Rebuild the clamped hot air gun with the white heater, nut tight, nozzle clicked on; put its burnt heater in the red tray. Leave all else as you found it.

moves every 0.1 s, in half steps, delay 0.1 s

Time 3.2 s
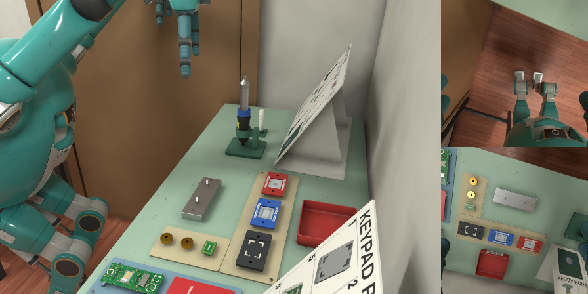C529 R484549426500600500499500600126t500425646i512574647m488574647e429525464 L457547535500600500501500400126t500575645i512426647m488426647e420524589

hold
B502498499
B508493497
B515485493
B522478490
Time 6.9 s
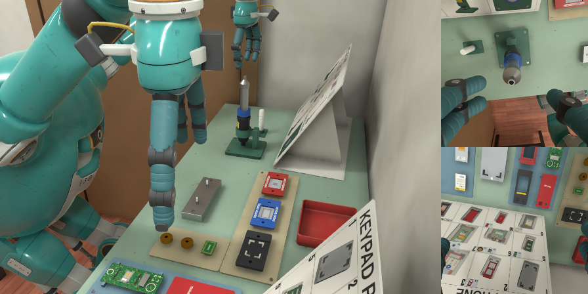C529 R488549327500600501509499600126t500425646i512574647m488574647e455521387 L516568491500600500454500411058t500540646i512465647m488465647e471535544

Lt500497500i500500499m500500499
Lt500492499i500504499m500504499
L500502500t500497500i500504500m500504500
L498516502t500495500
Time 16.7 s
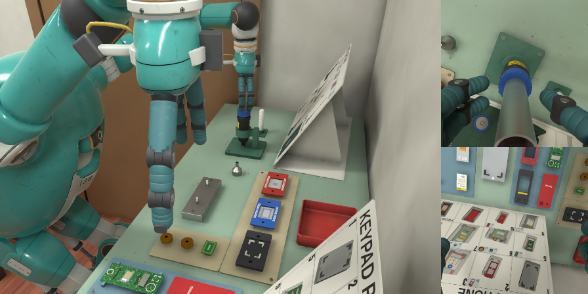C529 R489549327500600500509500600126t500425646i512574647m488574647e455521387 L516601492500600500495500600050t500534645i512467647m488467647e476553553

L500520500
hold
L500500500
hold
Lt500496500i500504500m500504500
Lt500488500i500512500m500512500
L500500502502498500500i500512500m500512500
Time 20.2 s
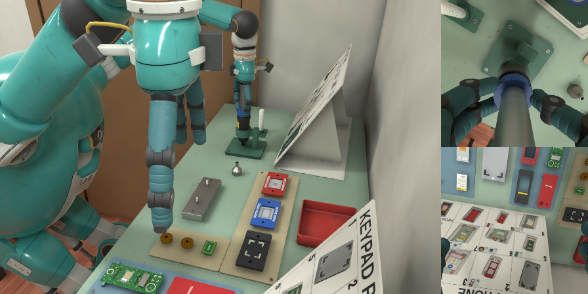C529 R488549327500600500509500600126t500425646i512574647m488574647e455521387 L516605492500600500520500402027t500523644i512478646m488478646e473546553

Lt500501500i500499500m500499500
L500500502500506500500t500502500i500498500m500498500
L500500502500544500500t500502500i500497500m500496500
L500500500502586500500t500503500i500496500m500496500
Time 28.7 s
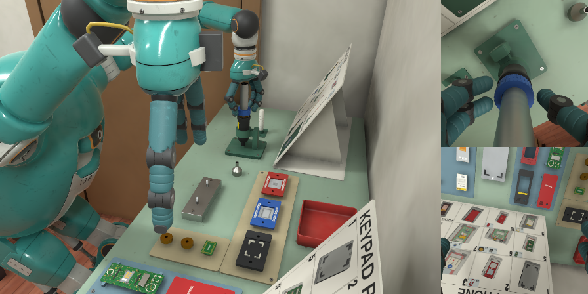C529 R489549327500600500509500600126t500425646i512574647m488574647e455521387 L516604492500600500414500449043t500531645i512471647m488471646e474550553

L500500500502610500500e504510500
L500500500502610500500
L500500500500610502500
L500502500500610502500e504510500
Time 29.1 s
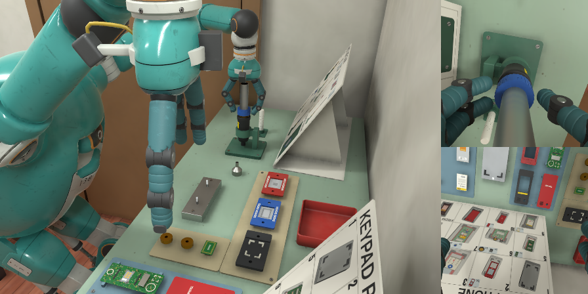C529 R488549327500600500509500600126t500425646i512574647m488574647e455521387 L516604492500600500404500528044t500531646i512470647m488471646e475552554

L500500500500612500500
L500500500500610500500
L500500500500610500500e502506500
L500500500500610500500
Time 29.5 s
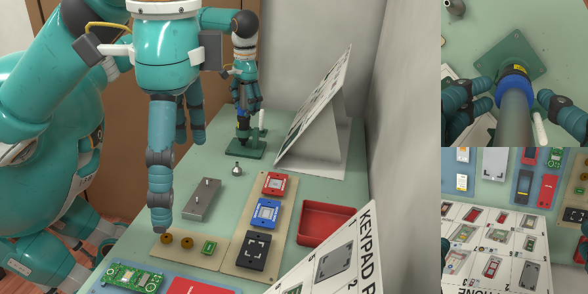C529 R488549327500600500509500600126t500425646i512574647m488574647e455521387 L516604492500600500455500589044t500531646i512470647m488471646e476555554

L500500500500610500500
L500502500502610500500
L500500500502610500500e502506500
L500500500500610500500
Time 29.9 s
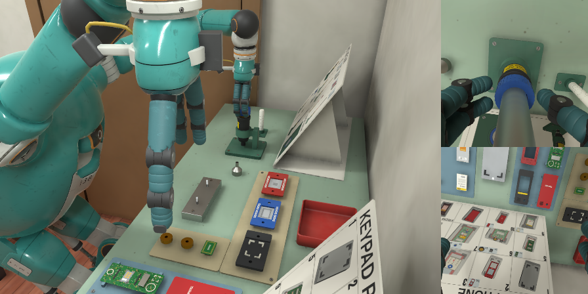C529 R488549327500600500509500600126t500425646i512574647m488574647e455521387 L516604492500600500535500594044t500531646i512470647m488471646e476557554

L500498500500610500500
L500500500500610500500e502508500
L500500500500610500500
L500500500500612500500
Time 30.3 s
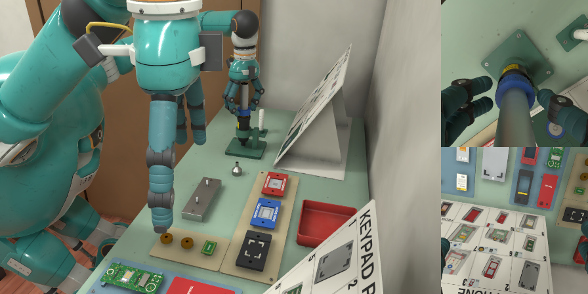C529 R489549327500600500509500600126t500425646i512574647m488574647e455521387 L516604492500600500592500539044t500531646i512470647m488471646e477559554

L500500500502610500500e502508500
L500500500502610500500
L500500500500612500500e502502498
L500502500500602500500
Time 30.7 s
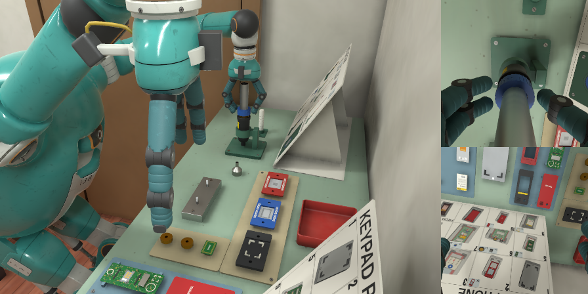C529 R488549327500600500509500600126t500425646i512574647m488574647e455521387 L516604492500600500591500459044t500531646i512470647m488471646e478561554

L500500500500564500500
L500500500500524500500
hold
L500500500500500500500
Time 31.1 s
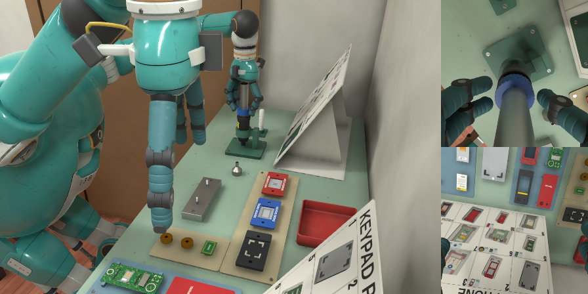C529 R488549327500600500509500600126t500425646i512574647m488574647e455521387 L516604492500600500569500427044t500531646i512470647m488471646e478561554

hold
Lt500496500i500504500m500503501
L500500500500498500500t500488500i500512500m500511501
Lt500488500i500512500m500511500
Lt500498500i500501500m500501500
Lt500495497i500502498m500501498
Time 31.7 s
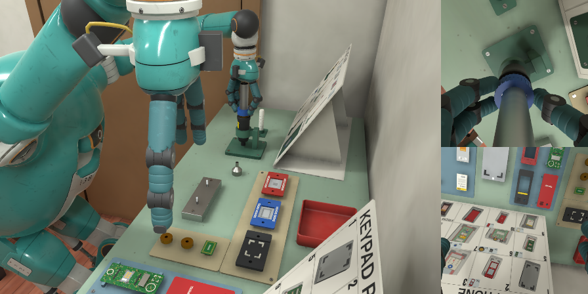C529 R488549327500600500509500600126t500425646i512574647m488574647e455521387 L516604492500600500569500428031t500526647i512477647m488477647e478561554

Lt500488495i500507497m500506497
L500502500500492500500t500484494i500511496m500510496
L500500500500454500500i500510497
L498498500500414500500t500484495i500512497m500511497
L498498500500394500500e496490502
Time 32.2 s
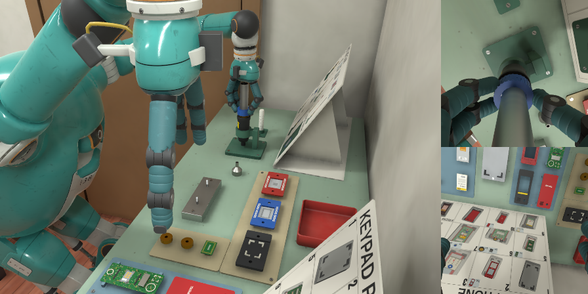C529 R488549327500600500509500600126t500425646i512574647m488574647e455521387 L516604492500600500584500445029t500524645i512477646m488478646e478561554

L500498500500390500500
L498498500500388500500e496486500
L498500500500388500500
L498500500500390500500
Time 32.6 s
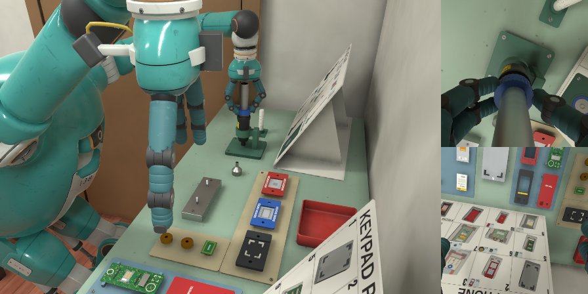C529 R488549327500600500509500600126t500425646i512574647m488574647e455521387 L516604492500600500599500513029t500524645i512478646m488478646e477559554

L498498500500390500500e496490502
L498498500500390500500
L498500500498390500500
L498500500498390500500e496486500
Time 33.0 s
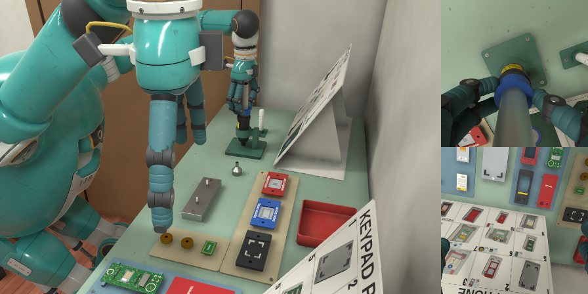C529 R488549327500600500509500600126t500425646i512574647m488574647e455521387 L516604492500600501550500587029t500524645i512478646m488478646e477557554

L498498500500388500500
L498498498500390500500
L500500498500390500500
L500500498500390500500e496490500
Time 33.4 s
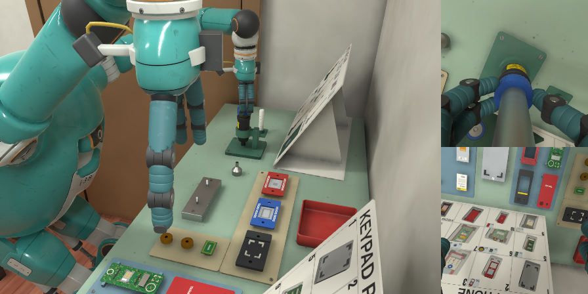C529 R488549327500600500509500600126t500425646i512574647m488574647e455521387 L516604492500600500481499598029t500524645i512478646m488478646e476555554

L500498498500388498500
L500500498500390498500
L500500498498390498500e496488500
L500500500498390498500
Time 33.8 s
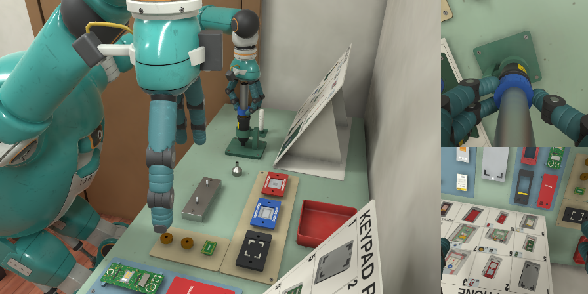C529 R488549327500600500509500600126t500425646i512574647m488574647e455521387 L516604492500600501415499553029t500524645i512478646m488478646e476553554

L500498500500390500500e496486498
L500500498500390500500
L502500498500390498500
L502498500500388498500e494484498
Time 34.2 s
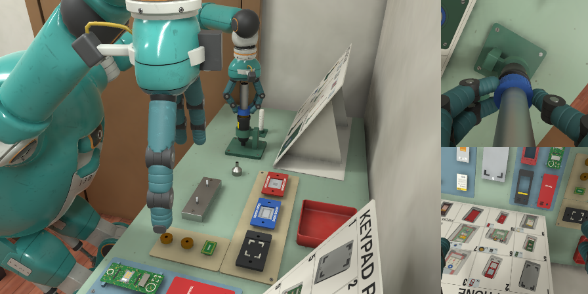C529 R488549327500600500509500600126t500425646i512574647m488574647e455521387 L516604492499600500403500476029t500524645i512477646m488478646e475551553

L502500500500390500500
L502500500500390500500
L500500500500390498500
L500500500500388498500e494484498
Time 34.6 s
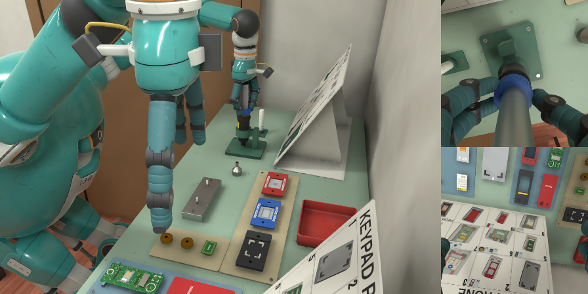C529 R488549327500600500509500600126t500425646i512574647m488574647e455521387 L516604492499600500451500413029t500524645i512477646m488478646e474548553

L500500502500396500500
L500500502500434500500
hold
hold
